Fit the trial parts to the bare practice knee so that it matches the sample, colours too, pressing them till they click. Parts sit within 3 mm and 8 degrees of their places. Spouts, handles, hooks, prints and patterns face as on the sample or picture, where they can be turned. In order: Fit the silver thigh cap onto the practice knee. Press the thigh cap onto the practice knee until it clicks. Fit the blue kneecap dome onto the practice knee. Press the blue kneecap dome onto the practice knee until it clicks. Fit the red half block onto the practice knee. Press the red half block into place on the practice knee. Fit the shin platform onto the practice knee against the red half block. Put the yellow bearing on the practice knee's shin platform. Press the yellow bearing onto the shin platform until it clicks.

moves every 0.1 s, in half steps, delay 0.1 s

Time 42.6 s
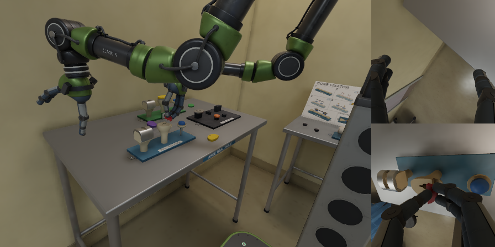C522 R488568430477594474562534570002t500490645i512508646m488510647e596516435 L410558386446583515580556478126t500575645i512426647m488426647e509512358

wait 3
R505502504499500504500
R506506505499500507500
R506510505
R505510504
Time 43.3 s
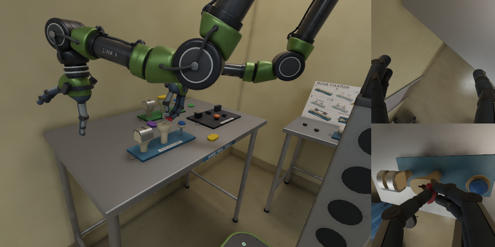C522 R489569430475593474561536570002t500490645i512508646m488510647e597516434 L410558386446583515580556478126t500575645i512426647m488426647e509512358

R502512501
R501512498
R501510498
R501508498
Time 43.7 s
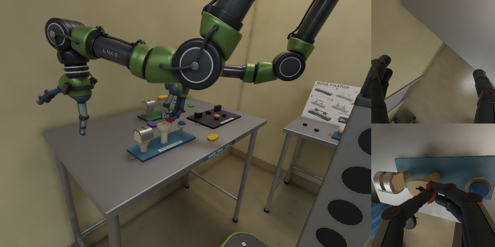C522 R488572430474593474561537570002t500490645i512508646m488510647e597516435 L410558386446583515580556478126t500575645i512426647m488426647e509512358

R501506498
R503506500
R503508500
R506512500
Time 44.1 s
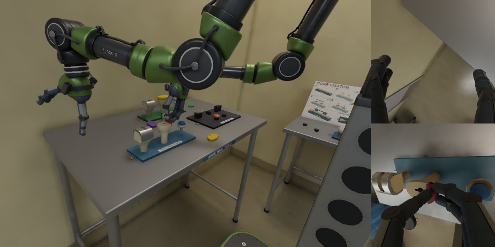C522 R488572430474593474561537570002t500490645i512508646m488509647e596516435 L410558386446583515580556478126t500575645i512426647m488426647e509512358

R506514500
R506514500
hold
hold
